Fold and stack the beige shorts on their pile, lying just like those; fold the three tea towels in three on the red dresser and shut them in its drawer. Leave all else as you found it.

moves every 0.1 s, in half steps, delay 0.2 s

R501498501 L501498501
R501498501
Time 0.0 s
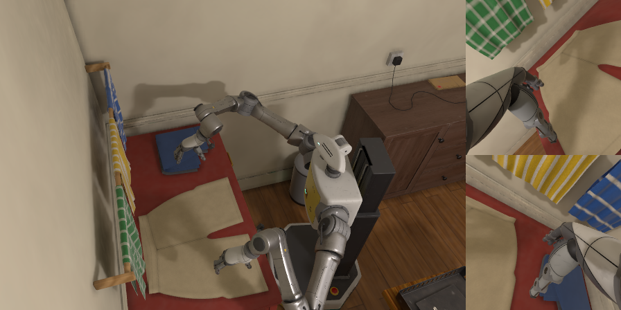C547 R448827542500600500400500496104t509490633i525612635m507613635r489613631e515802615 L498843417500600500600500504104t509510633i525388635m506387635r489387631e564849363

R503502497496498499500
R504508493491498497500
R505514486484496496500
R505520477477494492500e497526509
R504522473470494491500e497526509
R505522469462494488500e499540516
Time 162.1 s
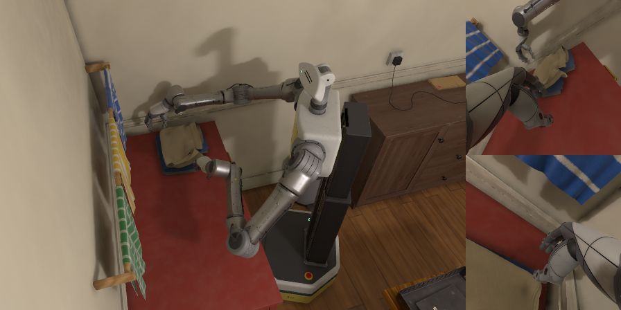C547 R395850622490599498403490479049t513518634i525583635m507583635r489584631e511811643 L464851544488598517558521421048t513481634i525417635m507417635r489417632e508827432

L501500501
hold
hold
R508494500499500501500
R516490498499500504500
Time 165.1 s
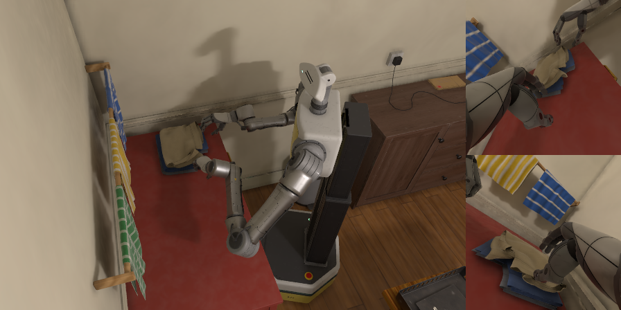C547 R465851615439579491422438489048t513519634i525583635m507583635r489583631e595852648 L463851544488598517558521421048t513481634i525417635m507417635r489417632e507827432

hold
hold
hold
R501500501
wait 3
L500496506499500499500
L497496514
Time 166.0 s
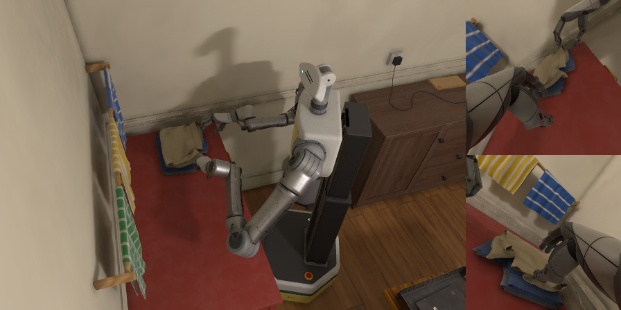C547 R465851615439579491422438488048t513519634i525583635m507583635r489583631e595852648 L463851544488598517558521421048t513481634i525417635m507417635r489417632e507827432

L495494526497498497500
L492492534493498496500
L488490547491498495500
L486490558490498493500
L482490565489496492500
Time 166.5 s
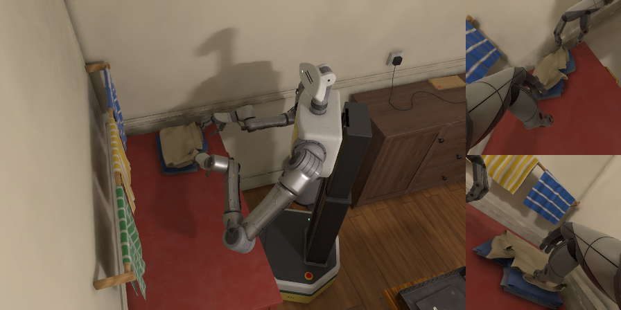C547 R465851615439579491422438488048t513519634i525583635m507583635r489583631e595852648 L462850549490599514559517421048t513481634i525417635m507417635r489417632e503826438

L482490568489496492500
R503498500 L482492568489496492500
L483494567489496492500
L482494565489498492500
L483494564489498492500
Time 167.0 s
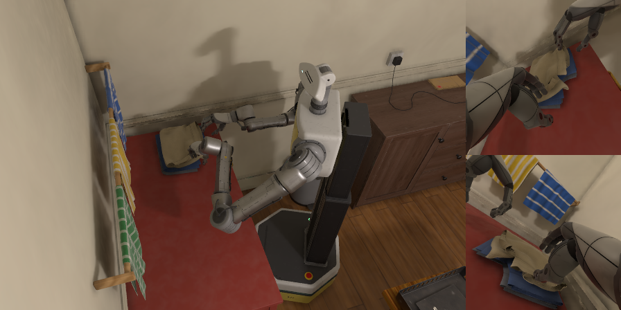C547 R465852615439579491422438489048t513519634i525583635m507583635r489583631e596852648 L457849566498600503562504422048t513481634i525417635m507417635r489417632e490823460

L482496563491496492500
L480502561491496492500
L474514561490498493500
L472526559491498495500
L478534540494496497500
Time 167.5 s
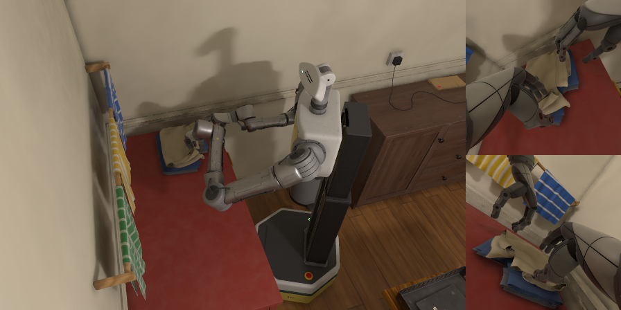C547 R465851615439579491422438489048t513519634i525583635m507583635r489583631e596852648 L452849583507599493564490424048t513481634i525417635m507417635r489417632e482816483

L486538520497498500500
L497540503500500500500
L503536494
L504526493e504510496
L504516496
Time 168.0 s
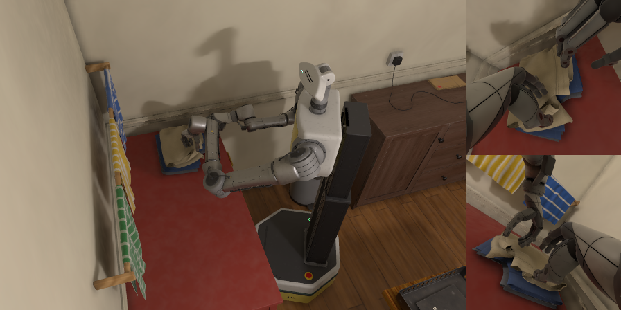C547 R465852615439579491422438489048t513519634i525583635m507583635r489583631e596852648 L447858593512598487565482426048t513481634i525417635m507417635r489417632e483815496

L504508496
hold
hold
hold
hold
